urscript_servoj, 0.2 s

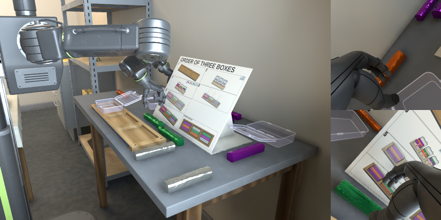R joints 95 42 -114 127 42 -73 98, 462 -111 85, -1 0 -100, 100 0 -1, 54, tips 12 6 105, 20 73 105, 5 72 105, -8 34 55, -18 33 50. L joints 91 19 -112 64 76 -40 41, 686 80 78, 0 0 -100, -96 28 0, 32, tips 13 -17 104, 20 -62 105, 5 -62 105, -8 -34 55, -18 -33 50. Torso joints 689. Base. Camera 15 -992 391, 47 82 -32, 87 -50 -1
servoj([1.6602, 0.7321, -1.9851, 2.2236, 0.7292, -1.2800, 1.7191]) # right
rq_move(83) # right
set_thumb([0.012, 0.006, 0.105]) # right
set_index([0.020, 0.073, 0.105]) # right
set_middle([0.005, 0.072, 0.105]) # right
set_ring([-0.008, 0.034, 0.055]) # right
set_little([-0.018, 0.033, 0.050]) # right
servoj([1.5915, 0.3347, -1.9534, 1.1097, 1.3350, -0.6922, 0.7094]) # left
rq_move(155) # left
set_thumb([0.013, -0.017, 0.104]) # left
set_index([0.020, -0.062, 0.105]) # left
set_middle([0.005, -0.062, 0.105]) # left
set_ring([-0.008, -0.034, 0.055]) # left
set_little([-0.018, -0.033, 0.050]) # left
set_torso([0.689])
set_base([0.000, 0.000, 0.0000])

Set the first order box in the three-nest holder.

servoj([1.6609, 0.7316, -1.9843, 2.2228, 0.7307, -1.2798, 1.7181]) # right
set_thumb([0.013, 0.005, 0.104]) # right
servoj([1.5837, 0.3332, -1.9558, 1.1052, 1.3299, -0.6852, 0.7114]) # left
rq_move(160) # left
set_thumb([0.013, -0.020, 0.104]) # left
set_index([0.020, -0.060, 0.105]) # left
set_middle([0.005, -0.059, 0.105]) # left
set_ring([-0.009, -0.034, 0.056]) # left
set_little([-0.018, -0.033, 0.051]) # left
set_base([0.000, 0.000, 0.0001])
